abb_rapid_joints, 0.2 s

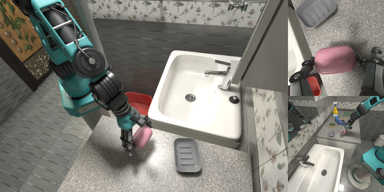R joints -17 24 120 -5 11 83, 485 170 991, 38 21 -90, 44 -90 -2, 81, tips 0 -50 122, 19 75 117, 0 45 124, -19 66 122. Camera 747 113 1518, -61 21 -76, 43 90 -10
MoveAbsJ [-17.0,23.6,119.9,-5.0,11.4,83.0], vmax, fine, tool0;
g_MoveTo 80.6;
Set_thumb [0.0,-50.0,122.1];
Set_index [19.3,75.3,117.3];
Set_middle [0.0,45.4,123.6];
Set_ring [-19.3,65.7,121.5];

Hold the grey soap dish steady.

MoveAbsJ [-14.6,25.7,116.9,-11.4,11.7,74.0], vmax, fine, tool0;
g_MoveTo 65.5;
Set_thumb [0.0,-40.3,123.2];
Set_index [19.3,75.1,117.7];
Set_middle [0.0,30.6,123.6];
Set_ring [-19.3,65.4,121.7];
